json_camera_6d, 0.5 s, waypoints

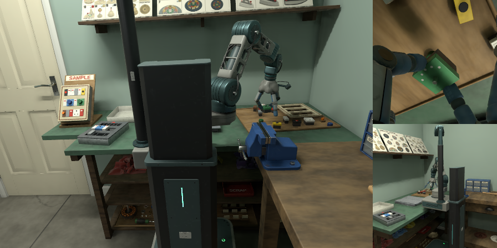R 452 -101 1330, 3 87 50, -98 13 -16, 38, tips 0 -28 156, 103 0 153, 0 29 156, -104 0 153. Base. Camera 539, -6 -93 -37
{"arm": {"position": [0.452, -0.101, 1.330], "rotation": [0.198, 0.480, -0.855, -0.980, 0.127, -0.155], "gripper": 0.038, "thumb": [0.000, -0.028, 0.156], "index": [0.103, 0.000, 0.153], "middle": [0.000, 0.029, 0.156], "ring": [-0.104, 0.000, 0.153]}, "base": [0.000, 0.000, 0.000]}

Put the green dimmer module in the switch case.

{"arm": {"position": [0.319, -0.117, 1.387], "rotation": [0.368, 0.448, -0.814, -0.930, 0.186, -0.318], "gripper": 0.024, "thumb": [0.000, -0.003, 0.143], "index": [0.097, 0.000, 0.156], "middle": [0.000, -0.009, 0.133], "ring": [-0.100, 0.000, 0.155]}, "base": [0.000, 0.000, 0.000]}
